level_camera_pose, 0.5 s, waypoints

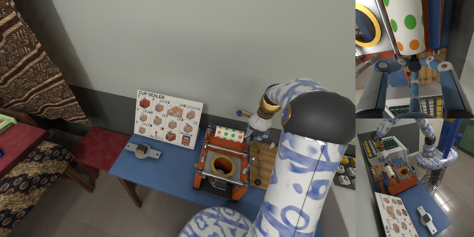R 346 589 445, -1 100 2, 84 -1 54, 21, tips 0 -20 146, 16 9 146, -15 9 146. Base. Camera 1604, 0 72 69, 100 0 0
R586647361499600502584499554021t500500500i500500500m500500500 B500500500

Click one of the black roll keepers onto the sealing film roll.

R587646361500600502584499554018
